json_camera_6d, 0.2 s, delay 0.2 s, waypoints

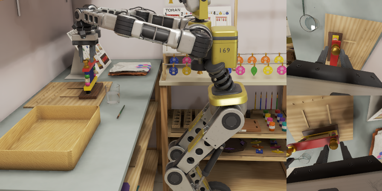R -253 -215 1986, 4 95 31, 2 -31 95, 37. L -262 -166 1834, 4 95 31, -98 -2 18, 37. Base. Camera 591, -4 -95 -31
{"right": {"position": [-0.253, -0.215, 1.986], "rotation": [-0.999, 0.032, 0.028, 0.017, -0.308, 0.951], "gripper": 0.037}, "left": {"position": [-0.262, -0.166, 1.834], "rotation": [-0.178, 0.313, -0.933, -0.983, -0.022, 0.180], "gripper": 0.037}, "base": [0.000, 0.000, 0.000]}

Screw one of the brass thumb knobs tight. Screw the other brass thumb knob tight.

{"right": {"position": [-0.252, -0.216, 1.986], "rotation": [-0.779, 0.223, -0.586, -0.626, -0.217, 0.749], "gripper": 0.037}, "left": {"position": [-0.261, -0.165, 1.834], "rotation": [0.490, 0.250, -0.835, -0.871, 0.181, -0.456], "gripper": 0.037}, "base": [0.000, 0.000, 0.001]}
